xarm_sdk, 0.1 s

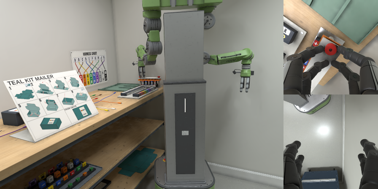R 40 -479 37, 0 0 -100, 89 -46 0, 126, tips 18 -74 147, 18 74 147, -18 74 147, -18 -74 147. L 483 318 110, 0 0 -100, 98 18 0, 28, tips 19 21 145, 18 -22 145, -18 -11 146, -18 8 146. Base. Camera -1508 200 370, 97 6 -22, 5 -100 -5
right.set_servo_cartesian([40.2, -478.8, 36.8, -179.9, 0.0, 62.4])
right.set_gripper_position(850)
right.move_thumb(18.4, -73.8, 146.7)
right.move_index(18.4, 73.7, 146.7)
right.move_middle(-18.4, 73.7, 146.7)
right.move_ring(-18.4, -73.7, 146.7)
left.set_servo_cartesian([483.2, 317.6, 109.8, -179.9, -0.1, 100.6])
left.set_gripper_position(187)
left.move_thumb(19.4, 21.4, 145.4)
left.move_index(18.4, -22.4, 145.3)
left.move_middle(-18.4, -10.7, 145.5)
left.move_ring(-18.4, 8.5, 145.7)
base.move(0.0, 0.0, 0.0)

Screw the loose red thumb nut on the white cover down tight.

right.set_servo_cartesian([40.1, -478.9, 36.8, -179.9, 0.0, 62.4])
left.set_servo_cartesian([483.3, 317.2, 110.1, -179.9, -0.1, 100.6])
left.set_gripper_position(279)
left.move_thumb(18.4, 27.4, 146.4)
left.move_index(18.4, -28.4, 146.3)
left.move_middle(-18.4, -23.7, 146.5)
left.move_ring(-18.4, 23.5, 146.9)
